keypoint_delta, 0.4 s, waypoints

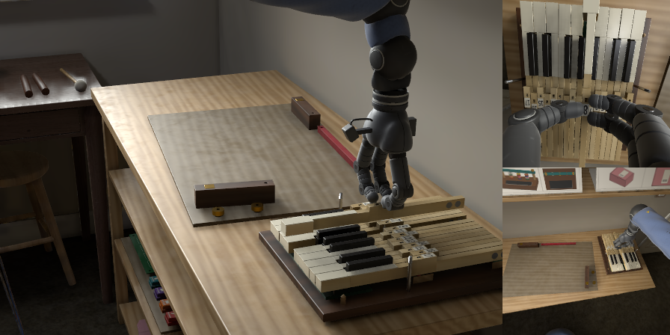R 227 607 1343, -1 100 0, -32 0 95, 5, tips 0 -15 159, 15 13 160, -15 13 160. Base. Camera 714, 0 37 93, 100 1 0

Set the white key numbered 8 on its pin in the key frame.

R501503499499500504502500495t500507496i500495497m500494497 B500500500
